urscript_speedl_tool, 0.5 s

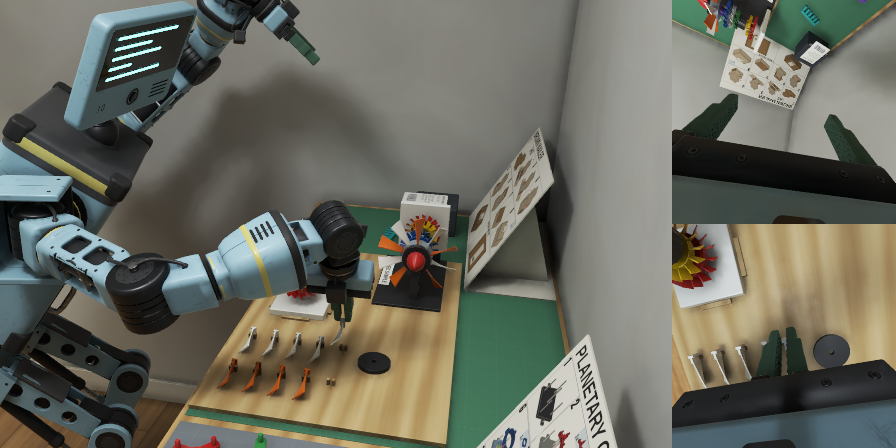R 23 624 1054, 7 94 34, 98 -1 -20, 8. L -50 236 1483, 70 71 8, -11 0 99, 110. Base. Camera 1503, 1 39 92, 100 -2 0

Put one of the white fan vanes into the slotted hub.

speedl(in_tool([0.146, -0.077, -0.159, 0.00, 0.00, 0.00]), a=5) # right
rq_move(255) # right
speedl(in_tool([0.000, 0.000, 0.000, 0.00, 0.00, 0.00]), a=5) # left
rq_move(0) # left
set_base([0.000, 0.000, 0.000])
